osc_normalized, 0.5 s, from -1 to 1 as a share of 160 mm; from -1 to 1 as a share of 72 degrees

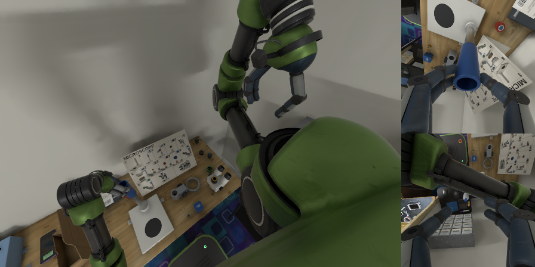R 233 -342 1508, 0 0 -100, 100 0 0, 55, tips 0 -37 145, 12 35 147, -12 35 147. L 501 83 1097, 7 -32 -94, 96 27 -2, 35, tips 0 26 145, 12 -25 146, -12 -26 146. Base. Camera 99 -48 1707, 55 -40 -73, -59 -81 0

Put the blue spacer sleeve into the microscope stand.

[0.000, 0.000, 0.000, 0.000, 0.000, 0.000, 0.12, 0.000, 0.000, 0.000, 0.000, 0.000, 0.000, 0.000, 0.000, 0.000, 0.000, 0.002, -0.509, -0.068, -0.017, -0.001, 0.68, 0.000, 0.000, 0.000, 0.000, 0.000, 0.000, 0.000, 0.000, 0.000, 0.000, 0.000, 0.000]
